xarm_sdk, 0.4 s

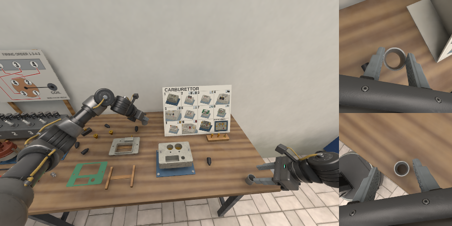R 426 -326 948, 27 47 -84, 86 -51 0, 58. L 695 233 960, 53 -27 -80, -45 -89 0, 38. Base. Camera 135 10 1476, 77 9 -63, 12 -99 0
right.set_servo_cartesian([425.6, -326.4, 947.5, -179.9, -33.0, 59.6])
right.set_gripper_position(452)
left.set_servo_cartesian([694.9, 233.4, 960.0, -179.9, -36.7, -26.8])
left.set_gripper_position(291)
base.move(0.0, 0.0, 0.0)

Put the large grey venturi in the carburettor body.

right.set_servo_cartesian([425.7, -326.5, 947.4, -179.9, -33.0, 59.6])
left.set_servo_cartesian([689.8, 227.7, 972.9, -180.1, -36.5, -27.0])
left.set_gripper_position(0)
